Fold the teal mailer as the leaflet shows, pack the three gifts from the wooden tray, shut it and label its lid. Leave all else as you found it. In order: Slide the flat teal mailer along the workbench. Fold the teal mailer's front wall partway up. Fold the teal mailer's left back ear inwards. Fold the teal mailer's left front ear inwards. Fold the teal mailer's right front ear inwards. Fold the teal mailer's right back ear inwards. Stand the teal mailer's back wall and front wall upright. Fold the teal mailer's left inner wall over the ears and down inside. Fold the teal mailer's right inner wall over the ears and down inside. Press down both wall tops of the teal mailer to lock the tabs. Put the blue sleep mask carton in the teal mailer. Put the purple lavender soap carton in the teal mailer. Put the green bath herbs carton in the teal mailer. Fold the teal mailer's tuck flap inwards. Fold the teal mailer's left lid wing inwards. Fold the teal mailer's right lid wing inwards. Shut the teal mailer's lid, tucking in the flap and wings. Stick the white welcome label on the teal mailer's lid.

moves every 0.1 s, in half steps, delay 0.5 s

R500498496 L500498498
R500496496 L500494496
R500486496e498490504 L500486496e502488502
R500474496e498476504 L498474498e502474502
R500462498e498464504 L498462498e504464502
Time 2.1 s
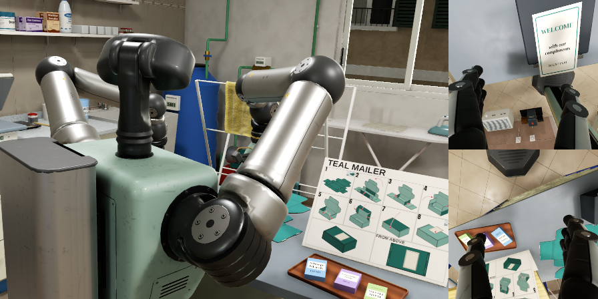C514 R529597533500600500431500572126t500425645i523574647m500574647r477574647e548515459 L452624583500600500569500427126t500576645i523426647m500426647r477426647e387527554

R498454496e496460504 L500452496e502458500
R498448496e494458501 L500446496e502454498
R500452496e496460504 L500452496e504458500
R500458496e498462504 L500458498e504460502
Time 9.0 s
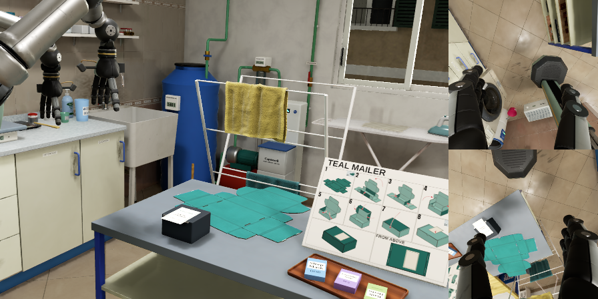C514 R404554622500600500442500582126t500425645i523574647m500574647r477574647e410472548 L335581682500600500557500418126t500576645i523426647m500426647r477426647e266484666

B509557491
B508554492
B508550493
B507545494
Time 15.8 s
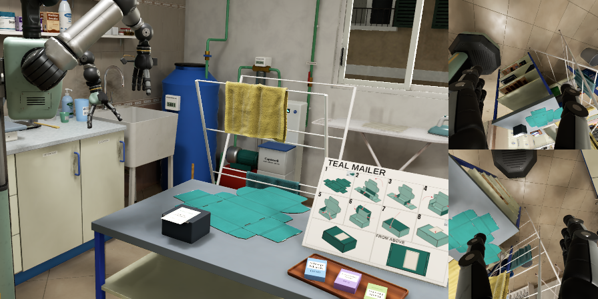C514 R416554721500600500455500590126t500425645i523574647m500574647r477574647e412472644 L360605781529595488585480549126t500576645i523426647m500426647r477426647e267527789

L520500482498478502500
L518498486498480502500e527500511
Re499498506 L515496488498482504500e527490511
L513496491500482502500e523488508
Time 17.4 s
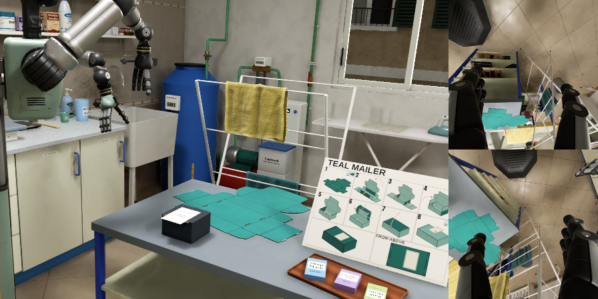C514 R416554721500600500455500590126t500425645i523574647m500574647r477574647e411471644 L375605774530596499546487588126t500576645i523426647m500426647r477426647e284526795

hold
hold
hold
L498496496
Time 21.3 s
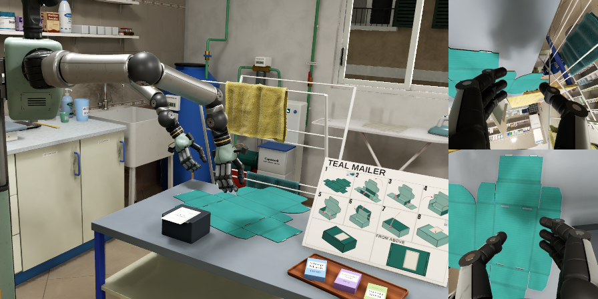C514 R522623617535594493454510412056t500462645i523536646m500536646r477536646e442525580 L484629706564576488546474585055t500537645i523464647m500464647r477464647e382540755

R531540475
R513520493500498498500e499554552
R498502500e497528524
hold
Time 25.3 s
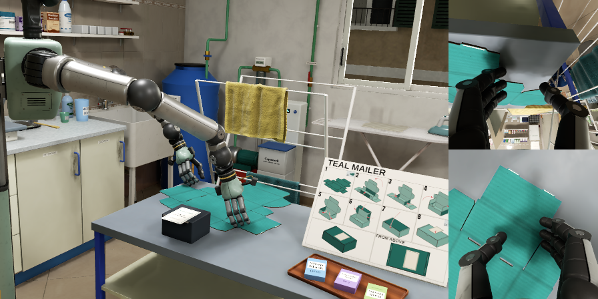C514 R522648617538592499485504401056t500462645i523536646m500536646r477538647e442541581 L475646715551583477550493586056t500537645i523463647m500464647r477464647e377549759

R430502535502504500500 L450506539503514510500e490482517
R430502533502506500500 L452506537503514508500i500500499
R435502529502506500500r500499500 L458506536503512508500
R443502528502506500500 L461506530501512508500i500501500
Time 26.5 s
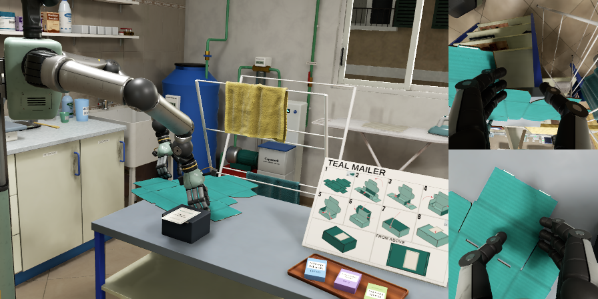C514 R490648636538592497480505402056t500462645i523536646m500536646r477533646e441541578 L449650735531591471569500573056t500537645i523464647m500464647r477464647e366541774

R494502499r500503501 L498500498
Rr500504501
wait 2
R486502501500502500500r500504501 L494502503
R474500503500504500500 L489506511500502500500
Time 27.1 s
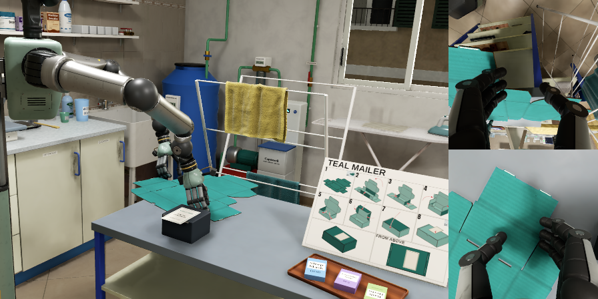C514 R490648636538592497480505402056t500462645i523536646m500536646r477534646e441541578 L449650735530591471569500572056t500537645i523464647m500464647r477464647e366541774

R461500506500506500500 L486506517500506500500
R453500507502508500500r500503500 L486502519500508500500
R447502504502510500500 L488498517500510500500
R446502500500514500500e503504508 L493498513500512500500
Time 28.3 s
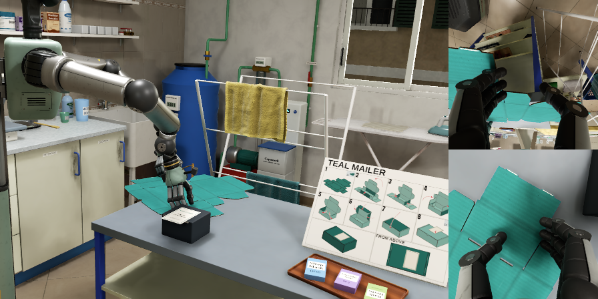C514 R471648636537593491464505407056t500462645i523536646m500536646r477538647e441543579 L448651741525591466580500560056t500537645i523464647m500464647r477464647e367541773

R479500494e505494511 L508498497500506500500
Rr500503500
Rr500504500
hold
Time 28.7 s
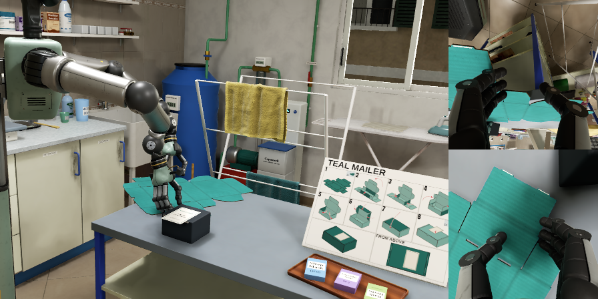C514 R459648633535593485450505414056t500462645i523536646m500536646r477535647e441544581 L453651740519591463589500546056t500537645i523464647m500464647r477464647e373543766

R498496500r500504500 L498494500
R498484498e504484504 L498480500
R502470500502502500500r500501500e505466507 L498462500
R512464515504506502500r500499500e507466513 L490446495502500498500
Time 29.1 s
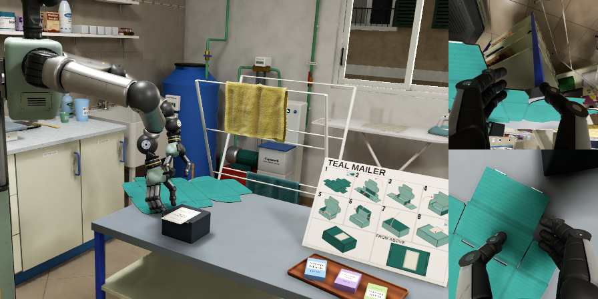C514 R456648632534593484446505416056t500462645i523536646m500536646r477535646e442543582 L455651739517591462591500542056t500537645i523464647m500464647r477464647e375544764

R523468535506510505500r500498500e509470527 L480444480506500497500
R536482556507516507500e513476552 L461462452513498493500
R547494573509520511500e514488560 L442486423519496492500
R552500584513522511500e509504563 L429494412521496490500
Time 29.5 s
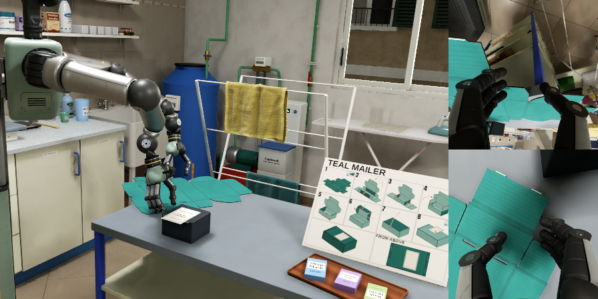C514 R456645632534593484446506416056t500462645i523536646m500536646r477538646e442540582 L455647739518591463590500543056t500537645i523464647m500464647r477464647e374541765

R552502582513524511500e507510565 L429494410521496488500
R552502582513524511500 L427494408521496488500
R550500582513522511500 L429496412519496490500
R552498582513524509500 L429496412521496490500e541498454
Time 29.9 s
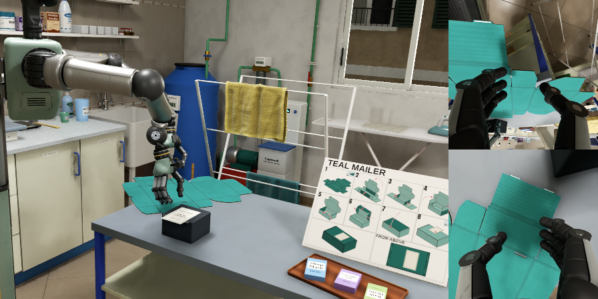C514 R464641644527595486436506423056t500462645i523536646m500536646r477537646e445535591 L447640730522593472590492543056t500537645i523464647m500464647r477464647e369532772

R550500580513524509500 L429498414521496490500e555498435
R552500582513522509500 L429498412523496488500e564508412
R550502578513522509500 L429500414523496488500e572514391
R541512565509518507500 L429502412523496490500e571520361
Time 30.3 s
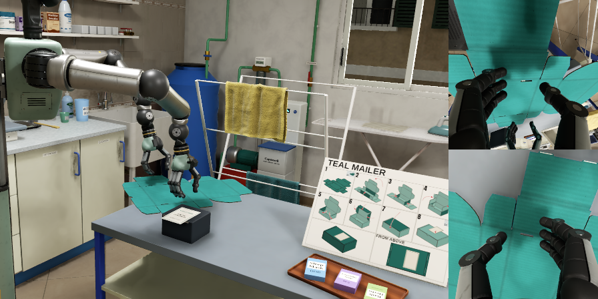C514 R475642662515598491423506436056t500462645i523536646m500536646r477537646e446537605 L432639711532594488587477543056t500537645i523464647m500464647r477464647e371530770

R528522541506514505500 L434506421521494490500e560528351
R514522520 L459520449513496493500
R504522504502502498500 L484542478506498497500
R498520502 L502550500
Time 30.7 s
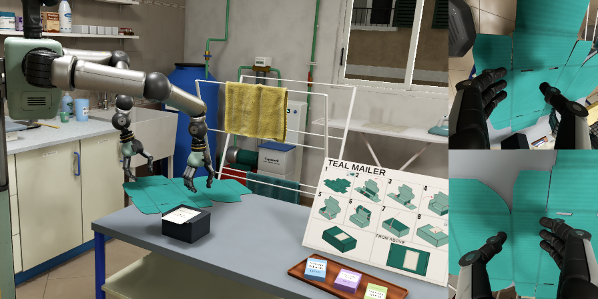C514 R486643680506600499413505451056t500462645i523536646m500536646r477536646e443541625 L417639693540591504583462540056t500537645i523464647m500464647r477464647e384530752

R496516502 L509548509
R496510500 L517532512e489530525
R496510500 L523516512e486528535
R496512500 L523508512e489516531
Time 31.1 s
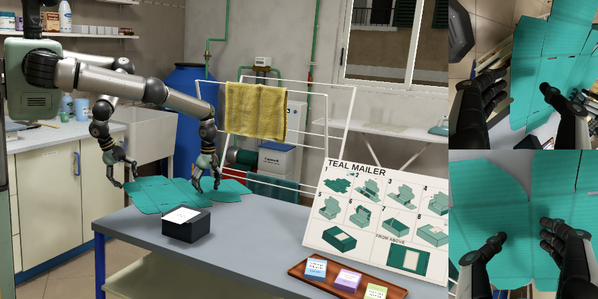C514 R490648685503600502410503457056t500462645i523536646m500536646r477536646e439547637 L409644682545588514580453538056t500537645i523464647m500464647r477464647e392538729

Rr500499501 L517504510
L510500505
R496510498
Ri500501501m500501501
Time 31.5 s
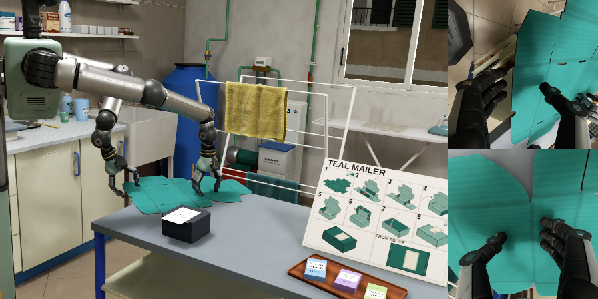C514 R490650686503600502410503457056t500462645i523536646m500536646r477537646e438548639 L413651684545588514580453538056t500537645i523464647m500464647r477464647e390545733

Rr500499501
R496512500
R496518498m500501501r500499501 L498490500
R496524498 L500478502
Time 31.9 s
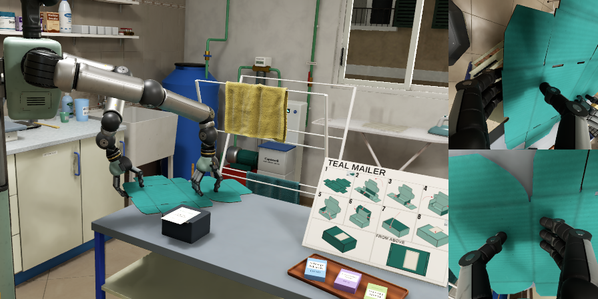C514 R490650686502600502410503457056t500462645i523535646m500535646r477536646e437548640 L415652685545588514580453538056t500537645i523464647m500464647r477464647e389545735

R496526498 L504466502
L508454505498502502500
Ri500502501m500502501 L519438510492502503500r500501500
L529428515488504503500
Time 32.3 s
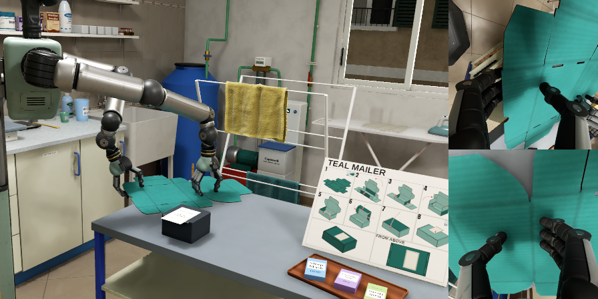C514 R490650686502600502410503457056t500462645i523536646m500536646r477536646e437548640 L415651685545588514580453538056t500537645i523464647m500464647r477464647e389545735

Ri500503502m500503502r500500502 L534420518486506503500
L538418520484506502500m500501500r500504500
Rm500504502 L542424523482506502500
Ri500504501 L546428525482506502500r500506499
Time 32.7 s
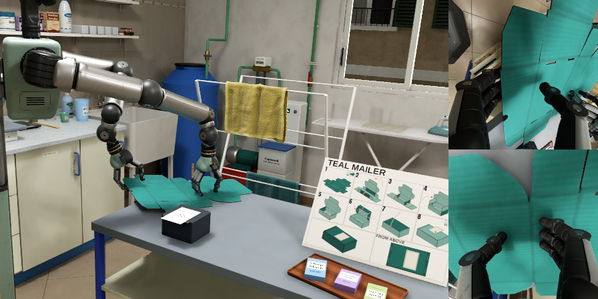C514 R490650686502600501410502457055t500462645i523535646m500535646r477536646e436549642 L417641686544589511581455538056t500537645i523464647m500463647r477462647e389538740

L551430528482506502500e457462560
Ri500505501 L557436528484506502500r500506499
Rm500505501 L563442531483504504500
L565450533483504504500r500505500
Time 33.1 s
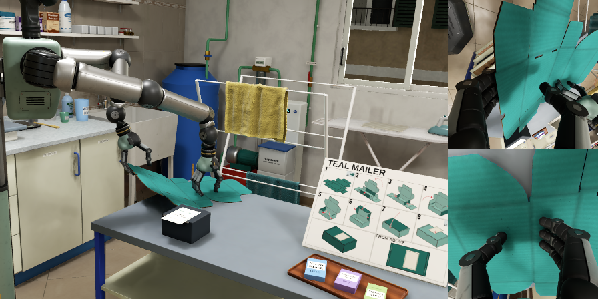C514 R490650686502600501410502457055t500462645i523534647m500534647r477535647e436549642 L424625689542591499583461539057t500537645i523464647m500463647r477461647e382526755

L570456538485504505500
Ri500505501m500505501r500500501 L572462538485502505500
L574472538485502506500
Ri500505501m500505501r500500501 L576482538485502506500
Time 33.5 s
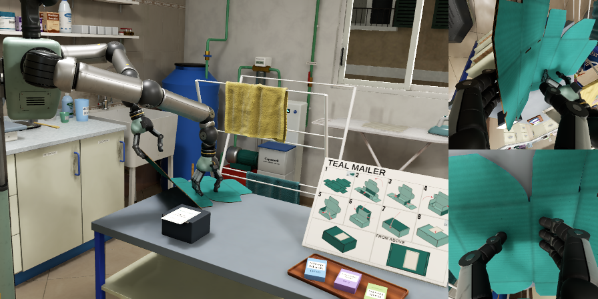C514 R490650686501600501410502457055t500462645i523535647m500535647r477536647e436549642 L435611695539591487586469541056t500537645i523464647m500464647r477464646e374520766

L576490538487502507500r500503499e518504480
Ri500505501m500506501r500500501 L574494540487502505500r500502499e523504472
L561496533489502505500
L544500523492500503500r500500499
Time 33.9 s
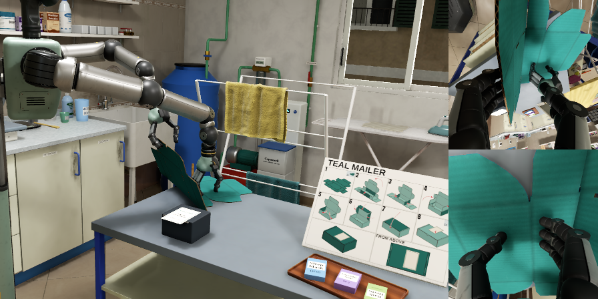C514 R490650686501600501410502457055t500462645i523535647m500535647r477536647e436549642 L450603703535591475588478542056t500537645i523464647m500464647r477465647e371519769

L523500512i500502499r500498500
L504500502i500503499r500497501
L479500488504500498500i500504499
L456500475508500497500
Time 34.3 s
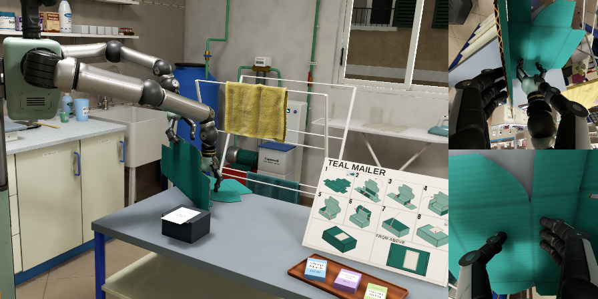C514 R490650686502600501410502457056t500462645i523536647m500536647r477537647e436549641 L465601710530589466590486542056t500537645i523462647m500464647r477467646e376520764

Ri500505500m500505500 L432502463513498493500i500504500
Rr500499500 L414506455517498492500
L410516452517498494500i500503500
Rr500498501 L414528455515496494500e498496502
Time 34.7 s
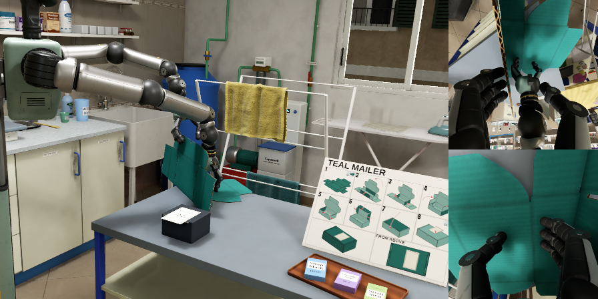C514 R490650686502600501410502457056t500462645i523536647m500536647r477537647e436549641 L466602711530589465590487543056t500537645i523462646m500464647r477465647e376520763

L416538455515496494500i500501500
L420544457517498494500i500499500
Rm500505502 L424560458519496496500i500498500
R496522498i500505502r500498502 L436564463518494498500
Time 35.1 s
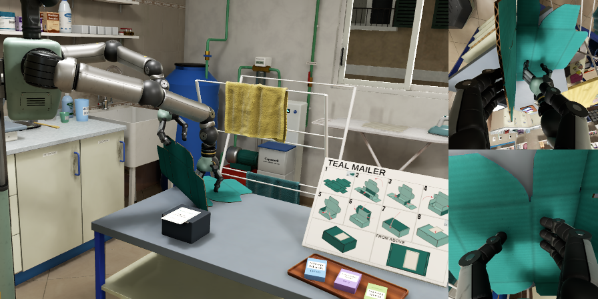C514 R490650686502600501410502457056t500462645i523536646m500536646r477537646e436549641 L450603703535590476588477542056t500537645i523465646m500464647r477464647e371519769

R496510498 L449556470514496499500
R494494497 L462542480512496499500
R494470497m500505501 L479522490
R491448493i500501500m500502500
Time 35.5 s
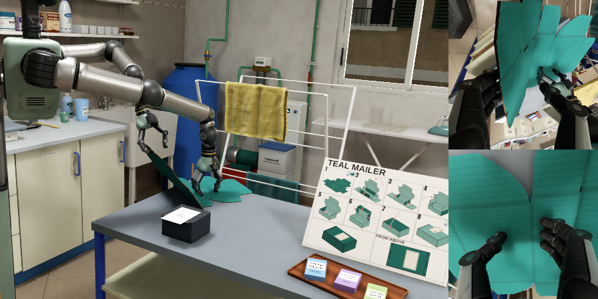C514 R490650686502600501410502457056t500462645i523536646m500536646r477537646e436549641 L432614694541590489585466540056t500537645i523466646m500464647r477464647e375521765

R474446481i500497499m500497499r500501499 L494498499
R453460469500500502500i500496499m500496499 L492500497
R440474459m500496499 L490516495504500500500e507506487
R432484455 L485534492508498499500e521516470
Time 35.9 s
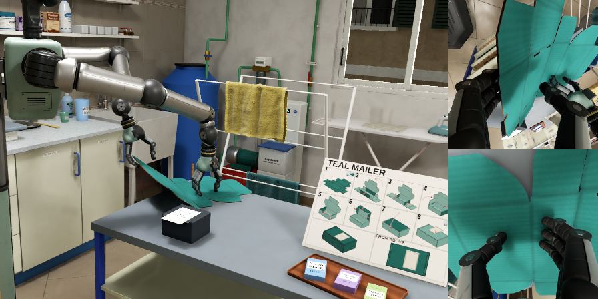C514 R490648686502600501410503457060t500462645i523540648m500540648r477535648e439546637 L425623690542591497584462540056t500537645i523465646m500464647r477464647e381525757

R427486450500500502500 L477554488512496499500e527532453
R429490452500500504500 L471566485514494497500
R439510465 L476564483512496497500
R450534477 L484558482508496499500
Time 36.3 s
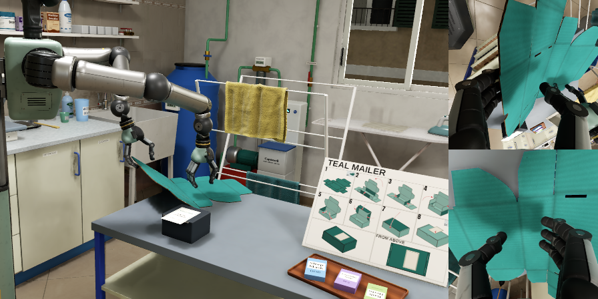C514 R482638680503600502410503457057t500462645i523537647m500537647r477536647e444540620 L424624690542591498584462539056t500537645i523465646m500464647r477464647e381526756

R461544486 L491544487
R473542491 L495530491
R486536495 L497514494
R492534497
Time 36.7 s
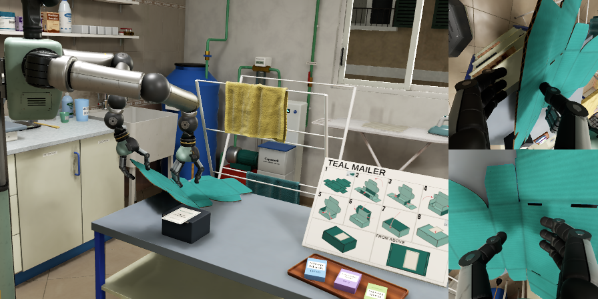C514 R468638670502600502410503457057t500462645i523537647m500536646r477536647e446540604 L419637686544590508582457538056t500538645i523465646m500464647r477464647e387534744

R498528500
R498526500i500499500
R498526500 Lr500502499
R498524502
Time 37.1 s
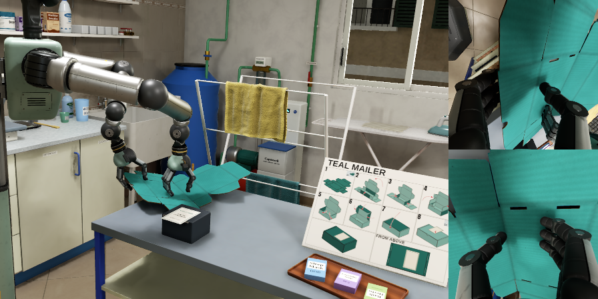C514 R463647668502600501410502457057t500462645i523537647m500536646r477536647e445545602 L419644684543590510581456539056t500537645i523464646m500464647r477464647e388540740

hold
Ri500498501m500499501 Lr500502499
hold
Rr500499501 Lr500502499
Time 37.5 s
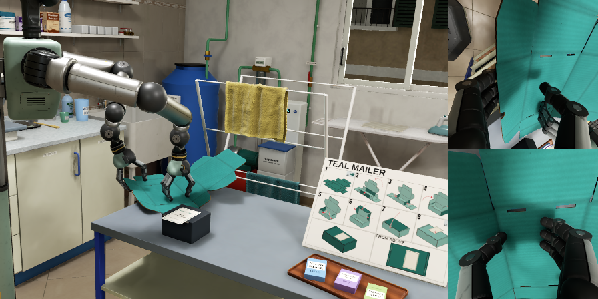C514 R462650668500600501410501457057t500462645i523537646m500536646r477536646e444547603 L419644684544589510581456538056t500537645i523465646m500464647r477463647e389540739

R498524500t500500499 L498494500
R498526500i500498502m500499502 L503486494496502502500
R496528498i500497502r500499502 L507476487489504505500
R496530498 L524470484483504510500
Rm500499502 L539466488478504516500r500503499
L553468497472504519500
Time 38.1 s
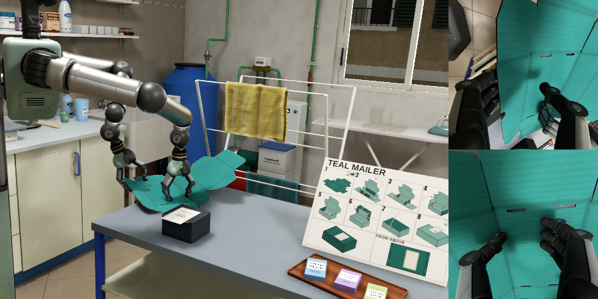C514 R462650668500600500410500457057t500462645i523537646m500537646r477536646e444547604 L418644684544589510581456538056t500537645i523464646m500464647r477464647e389540739

Rt500501500 L559474508469504523500r500506499
L562484521467502529500
L562494525465502530500m500502499r500507499e483506530
Rt500501501r500501501 L552498524469500525500m500503499
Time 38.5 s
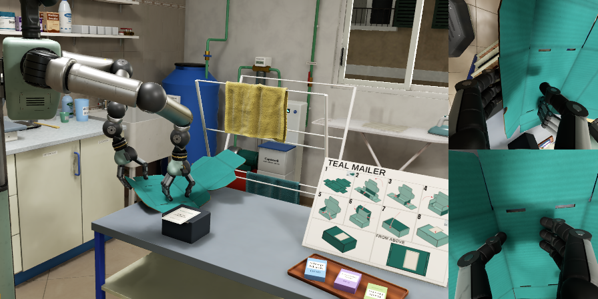C514 R462650668499600500410499457056t500462644i523536646m500536646r477535646e444547605 L421640682539592502584463539057t500537645i523464646m500463647r477461647e386537745

Rm500501501 L538502518478498520500r500506499
Rt500501501 L521502510489498511500m500503500r500506499
Rr500501501 L508498503i500503500m500503500
L490492501498500496500r500505500
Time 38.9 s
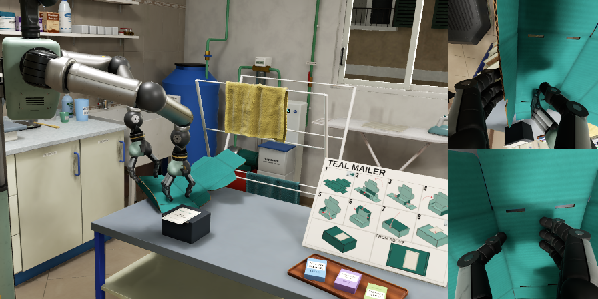C514 R462650668499600500410499457056t500462644i523536647m500535647r477535647e444547605 L431637683520596481590490542058t500537645i523463646m500462647r477462646e382536755

L472486501499500494500m500503500
Rr500501501 L454474513497498494500
Ri500498501 L446464533492498495500r500503500
Rt500501500 L457456562484498500500i500499500r500499500
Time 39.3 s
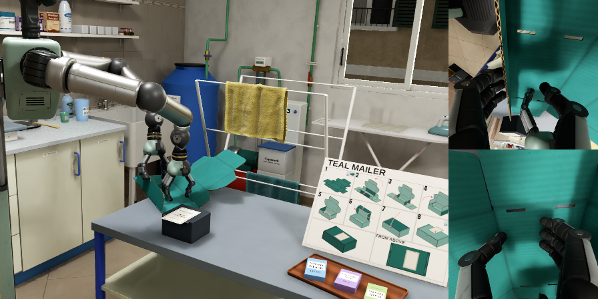C514 R462650668499600500410499457056t500462645i523536647m500536647r477536647e444547605 L437637686508595469590507543057t500538645i523462646m500463646r477464646e381538755

L477458586477498506500m500499500r500496500
Rm500501501 L512484598479498508500
L541514605483500506500
Rr500502501 L557532605487500505500e496512502
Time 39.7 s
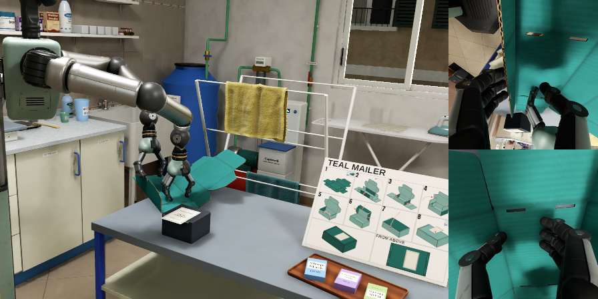C514 R462650668499600500410499457056t500462645i523536647m500536647r477536647e444547605 L429633687512594467590503543055t500538645i523464647m500465647r477468646e374536766

L561538605488498503500m500499500e513512489
L560538601488498503500e525520476
L558536601490498503500
L548528581492498503500
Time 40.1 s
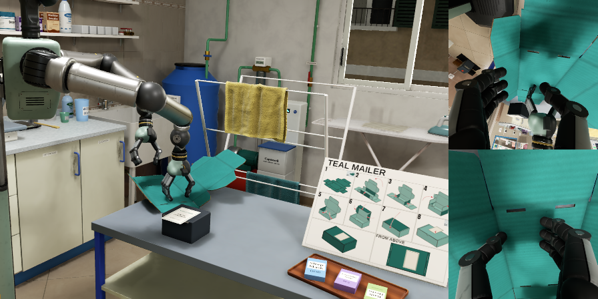C514 R462650668500600500410500457056t500462645i523536647m500536647r477536647e444547604 L427627705510588454590513543055t500538645i523464647m500465647r477465646e363536778

Rr500501501 L536520560494498501500
L519510530
hold
R496530498i500497501 L500500500
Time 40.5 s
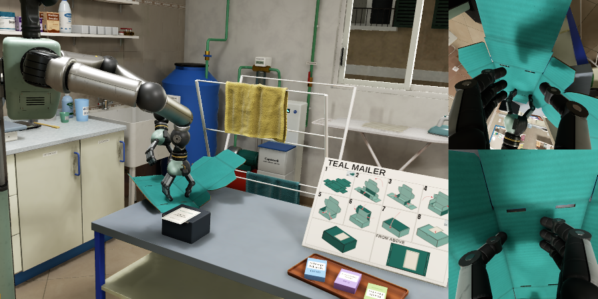C514 R462650668499600500410499457056t500463645i523537647m500536647r477536646e444547604 L440635727507583445589520542056t500538645i523464647m500464646r477465646e367540773

Rt500499500
hold
hold
L502502498
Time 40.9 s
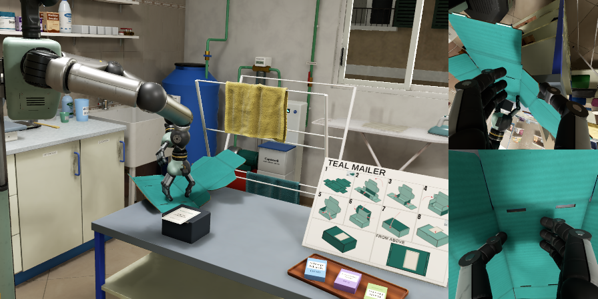C514 R462650668499600500410499457056t500463645i523537647m500536647r477536647e444547604 L447638737507581441588522542056t500538645i523464647m500464646r477465646e371543768

Ri500497501
hold
hold
R496530496 L502518496
R496532496 L503534488
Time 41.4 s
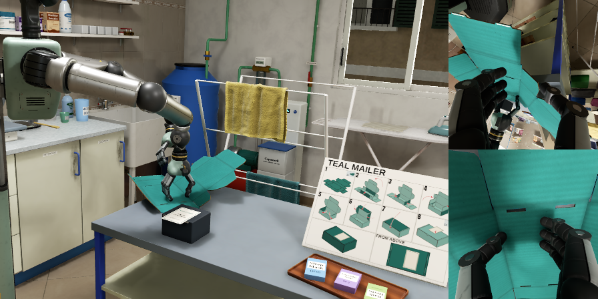C514 R462650668499600500410499457056t500462645i523536647m500536646r477536646e444547604 L447638737507581442588522542056t500538645i523464647m500464646r477465646e371543768

Rt500501500i500497501 L504538478
L509530471
L508516465
L504498458
L493474453
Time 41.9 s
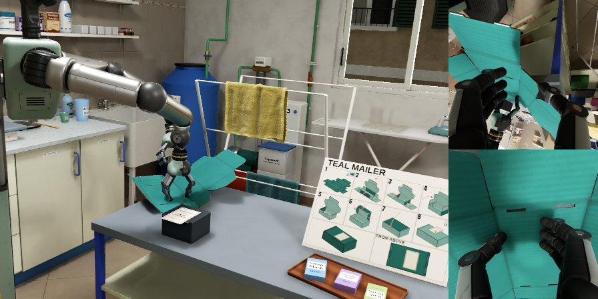C514 R462650668499600500410499457056t500462645i523536646m500536646r477536646e444547604 L447641737507581442588522542056t500538645i523464647m500464646r477465646e373545766

L481456448
L480454440
Rr500502502 L487464432
L500478428
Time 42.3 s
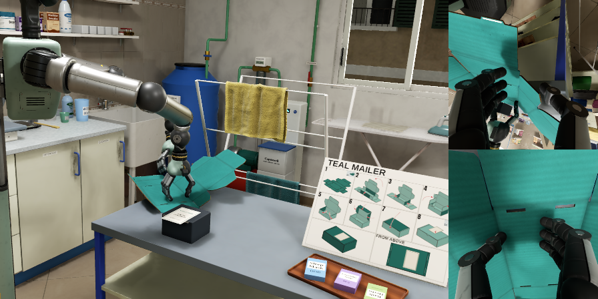C514 R462650668499600500410499457056t500462645i523536646m500536646r477536646e444547604 L448646730507581442588522542056t500538645i523464647m500464646r477465646e374548763

L514494427
Rt500502500 L525514430t500499500
L534530443
L532534461
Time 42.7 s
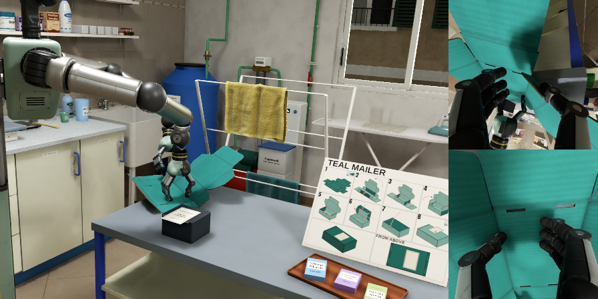C514 R462650668499600500410499457056t500462645i523536646m500536646r477536646e444547604 L445638719508581442588522542056t500538645i523464647m500464646r477465646e370543769

L526528483
Rr500503501 L515518494
R496532496 L502504500
Ri500496501 L485484512t500500501
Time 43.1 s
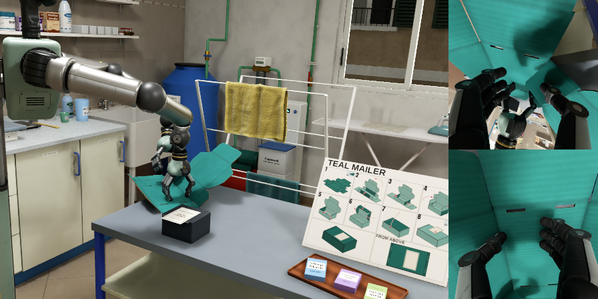C514 R462650668499600500410499457056t500462645i523536646m500536646r477536647e444547604 L448638704507581442588522542056t500538645i523464647m500464646r477465646e376547761

L467468527
L449464547
L433466563500500500500
L417468560500500496500e423470586
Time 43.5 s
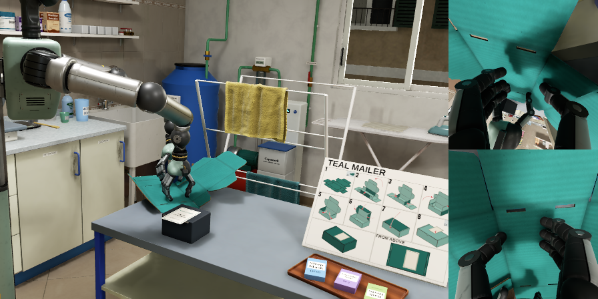C514 R462650668499600500410499457056t500462645i523536646m500536646r477536647e444547604 L452643700507581442588522542056t500537645i523464647m500464646r477465646e379549756

L407474546503500492500t500500499
L401478540503500492500
Rm500502501 L398482532503500492500
Rt500503500 L399498505505502492500
